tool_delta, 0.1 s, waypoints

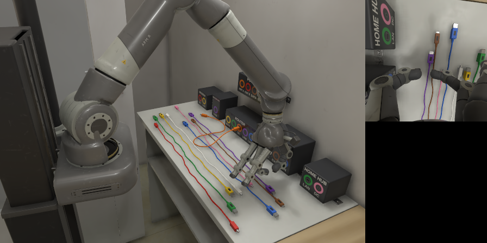R 286 595 764, 5 98 -19, -89 -4 -45, 18, tips 0 -22 158, 30 125 157, 0 20 160, -30 125 157. Camera 648, 0 47 88, 100 0 0

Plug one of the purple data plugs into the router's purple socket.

R515512532498500508501t500500500i500500500m500500500r500499500
